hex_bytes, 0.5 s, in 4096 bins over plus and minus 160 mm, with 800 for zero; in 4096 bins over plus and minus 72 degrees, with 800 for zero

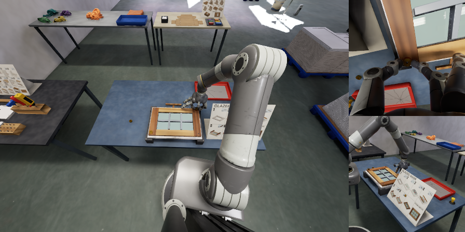R 184 758 568, 0 100 1, -96 0 29, 18, tips 0 -21 175, 30 116 164, 0 21 178, -30 113 167. Base. Head 11 57. Camera 1679, 0 84 54, 100 0 0

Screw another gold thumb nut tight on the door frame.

7FD8017FE7FF806E9BFA280080080080076B8578008008008007DF818800800800800800
